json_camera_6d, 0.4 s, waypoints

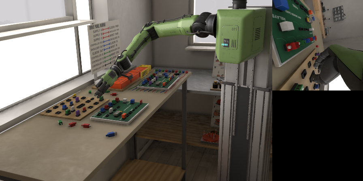R -192 19 1578, -66 73 16, -7 15 -99, 20, tips 15 29 125, 24 64 126, 6 65 126, -10 40 66. Base. Camera 545, -4 -95 -30
{"arm": {"position": [-0.192, 0.019, 1.578], "rotation": [0.745, 0.666, 0.050, -0.072, 0.155, -0.985], "gripper": 0.020, "thumb": [0.015, 0.029, 0.125], "index": [0.024, 0.064, 0.126], "middle": [0.006, 0.065, 0.126], "ring": [-0.010, 0.040, 0.066]}, "base": [0.000, 0.000, 0.000]}

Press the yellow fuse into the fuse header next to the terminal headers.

{"arm": {"position": [-0.212, 0.011, 1.607], "rotation": [0.590, 0.766, -0.255, -0.458, 0.057, -0.887], "gripper": 0.021, "thumb": [0.014, 0.030, 0.125], "index": [0.024, 0.064, 0.126], "middle": [0.006, 0.065, 0.126], "ring": [-0.010, 0.041, 0.065]}, "base": [0.000, 0.000, 0.000]}
